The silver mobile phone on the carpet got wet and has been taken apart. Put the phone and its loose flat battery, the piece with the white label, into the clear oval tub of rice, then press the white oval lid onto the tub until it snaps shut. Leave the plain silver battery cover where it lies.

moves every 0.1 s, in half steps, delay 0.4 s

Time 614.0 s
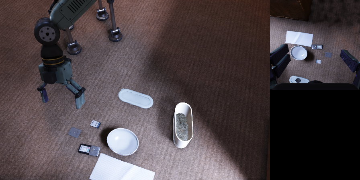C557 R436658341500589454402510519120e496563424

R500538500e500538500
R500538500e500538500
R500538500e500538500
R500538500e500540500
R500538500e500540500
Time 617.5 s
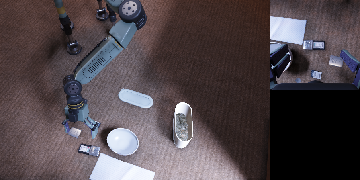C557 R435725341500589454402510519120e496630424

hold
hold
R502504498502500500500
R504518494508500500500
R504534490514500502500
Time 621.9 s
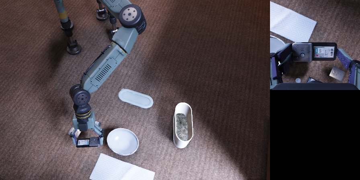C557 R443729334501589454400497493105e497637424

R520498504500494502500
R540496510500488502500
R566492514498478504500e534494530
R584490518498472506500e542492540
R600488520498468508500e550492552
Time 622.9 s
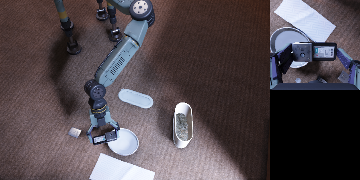C557 R467727339508588454406491467105e508636435

R604486522496466506500e528496546
R602488522498466508500e524496542
R604490524500464508500e520498538
R602492522502466508500e516498534
R602492522504466508500e512498526
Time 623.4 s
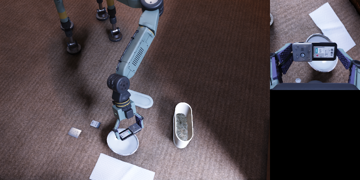C557 R495723344516588455422483440105e518634449

R602494522506466510500e508500518
R596498522508466510500e502502504
R594498522512466510500e498506500
R590502522514468512500e494510488
R586504520514470512500e490514478
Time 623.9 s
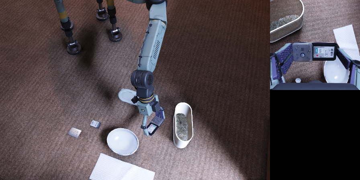C557 R520721350521590462444480420105e521634456

R582502518516472512500e482512466
R572506518516474512500e476514456
R560506514514478510500e472512460
R540504508508486506500
R520502504504492502500
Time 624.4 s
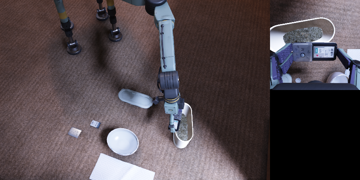C557 R546721356519597482474487404105e520637452

hold
hold
R500500500
hold
Re500486494
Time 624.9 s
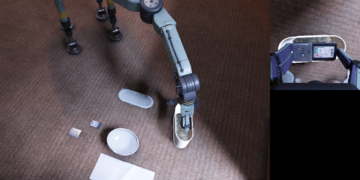C557 R555722358515598491487492401105e515640445

Re498474490
Re498472488
Re498474488
R500512500
R498534502500496504500e490516486
R496562504e484536482
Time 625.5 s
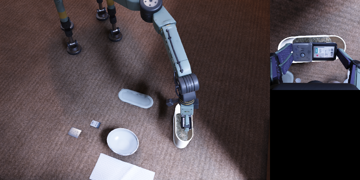C557 R555723358515598491487493401105e515635444

R498582502
R498590500
R500582500
R502562500
R500546500
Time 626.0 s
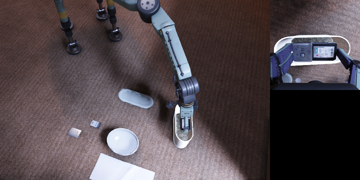C557 R555729358513599491489493401105e513638441

R502528500
R500510498
R500502498500498500500
hold
R500500500
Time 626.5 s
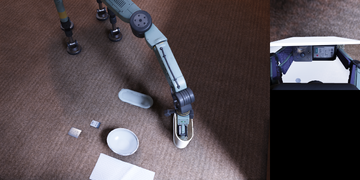C557 R555749359513599491489492401105e504653435

R500500502500500500510
R500500500500500500509
hold
hold
hold
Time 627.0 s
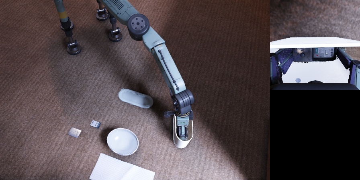C557 R555750358513599491490493401105e502654434

hold
R500474500
R500444500
R502414500e548424530
R498402502500502500460
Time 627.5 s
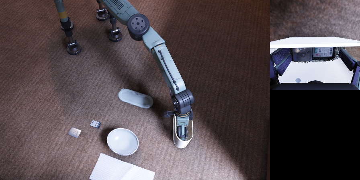C557 R555750358513599491490492401114e502654434

R490392502498502500460
R474400504494502498460
R448432506486504494460
R420464510480506490460e534424560
R400492512478508490463e520430548
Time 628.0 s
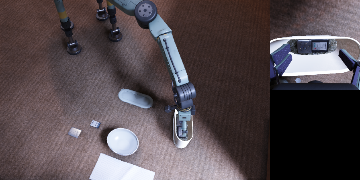C557 R555731358514599490489492401112e514636443

R390496512476510492500e512440540
R390502514480510496500e506460526
R384506514484510498500e502474514
R388510514488510500500e500488504
R388512514492510502500e498504494
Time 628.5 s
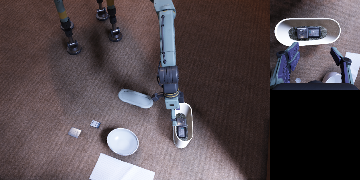C557 R536718360521594474483478404071e521616457

R388518514496510504500e498512490
R386520514498510506500e496518484
R386520514498510506500e492522476
R388520514500508506500e494526478
R390520514500508508500e490530472
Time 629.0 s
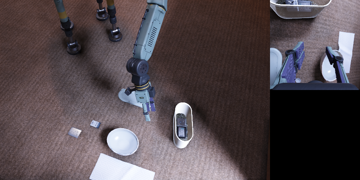C557 R507720365519590461474466410056e521614457

R388520514500510508500e488532470
R392520516500510506500e484536466
R388522516500510506500e482540462
R392520514500510506500e478536458
R404518512500508506500
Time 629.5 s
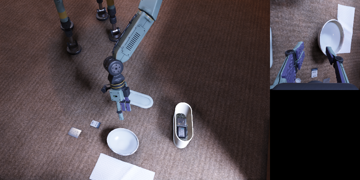C557 R477726368511590459469464412056e519621451

R430512510500506504500
R452506506498504504500e496544498
R476506504e502540508
Re504522508
hold
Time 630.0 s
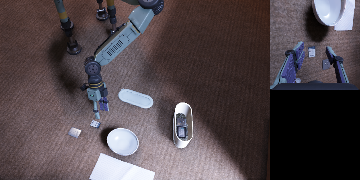C557 R450731372503591458464462415056e513631441

hold
hold
hold
R498512496510500500500
R496526492520500500500
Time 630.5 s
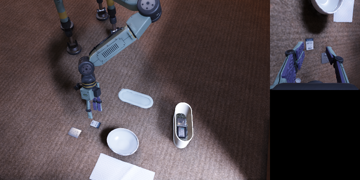C557 R445731373501590457463461416056e514636442

R494538488528502500500
R494544486534500502500
R492548486538500502500e452514448
R490548486538500502500e448522450
R492550490532500502500e452528458
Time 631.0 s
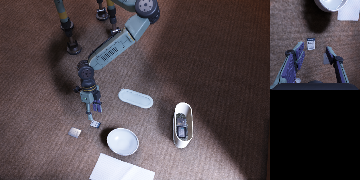C557 R445736372501595469463471412056e510637437

R494550492522500500500
R498548496512500500500
R500542498
R500526500
R500508500
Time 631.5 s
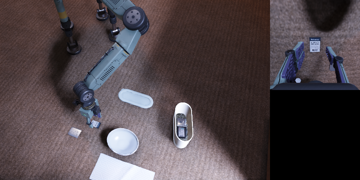C557 R443749368500600498463498407056e498643426

hold
hold
R500500500500500500460
R500500500500500500460
R500500500500500500460
R500500500500500500460
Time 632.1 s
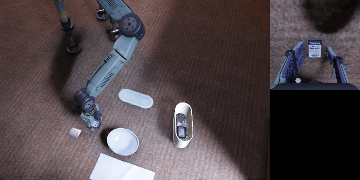C557 R442755368500600500463500407056e495648425

R500500500500500500460
R500500500500500500462
hold
hold
hold
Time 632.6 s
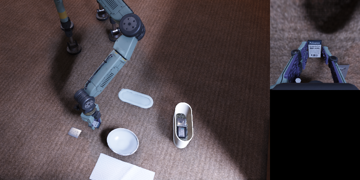C557 R442755368500600500463500407034e496648425

hold
R504476500496500500500
R508454500490500498500e524464512
R518442496480498498500e536448520
R524450498472494498500
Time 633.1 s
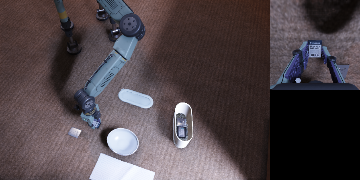C557 R442755368500600500463500407033e495648425

R528452498468494498500
R526452496466496498500
R524456496468496498500
R522460498472496498500e532484538
R516470498478496498500
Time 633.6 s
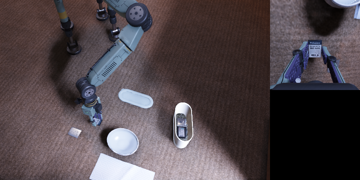C557 R447742368502598480466482408033e505637432

R512480498486496498500
R506490498492498500500
R502496500
hold
hold
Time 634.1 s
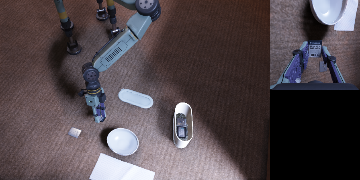C557 R452733367504591460468463413033e512634440

R522496500502498498500
R548490500502496496500e514478518
R576482498500496496500e522468532
R596478498500494494500e526462540
R608476498502492494500e524456542
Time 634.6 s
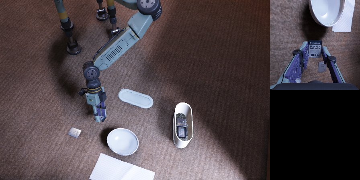C557 R454732367505591458469461413033e514634442

R608476498502492494500e522458542
R610476498502492494500e516462536
R612474498502492492500e514464534
R612476498502492492500e512468532
R612476498502492494500e510472530
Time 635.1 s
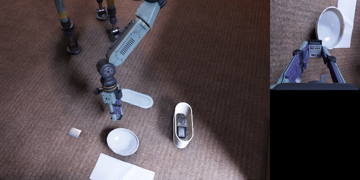C557 R479727366512591459472463411033e520624452

R608480500504492496500e508474528
R610482500506492498500e504480518
R614484498510492504500e504490514
R614488498516492508500e502504504
R612494500520494512500e502526496
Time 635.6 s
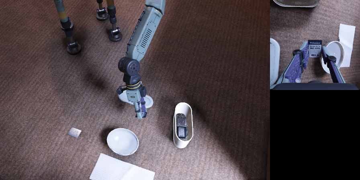C557 R508721366519591462477467409033e523616460

R606500500524494516500e496542480
R602502500524494518500e490552460
R586504498524496518500
R570506500520496516500
R552508502518498512500
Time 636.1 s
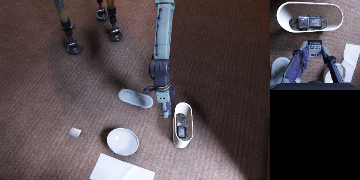C557 R538718365513597478485480403033e523620460

R532504500510498506500
R512500498504500502500
hold
R500500500
hold
